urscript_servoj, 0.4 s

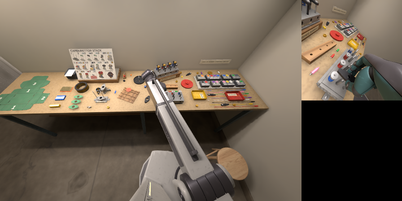R joints -39 88 166 -35 -99 105, 603 313 988, 0 0 -100, 37 -93 0, 19, tips 15 31 121, 24 65 123, 7 66 122, -8 28 64, -17 31 56. Torso joints 709. Base. Camera 22 197 1678, 54 19 -82, 34 -94 0
servoj([-0.6870, 1.5390, 0.166, -0.6168, -1.7322, 1.8400])
rq_move(202)
set_thumb([0.015, 0.031, 0.121])
set_index([0.024, 0.065, 0.123])
set_middle([0.007, 0.066, 0.122])
set_ring([-0.008, 0.028, 0.064])
set_little([-0.017, 0.031, 0.056])
set_torso([0.709])
set_base([0.000, 0.000, 0.0000])

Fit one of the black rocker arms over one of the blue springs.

servoj([-0.6878, 1.5315, 0.167, -0.6161, -1.7252, 1.8450])
rq_move(242)
set_thumb([0.017, 0.045, 0.117])
set_index([0.023, 0.056, 0.121])
set_middle([0.006, 0.059, 0.120])
set_ring([-0.008, 0.028, 0.063])
set_little([-0.016, 0.031, 0.058])
set_base([0.000, 0.000, 0.0001])
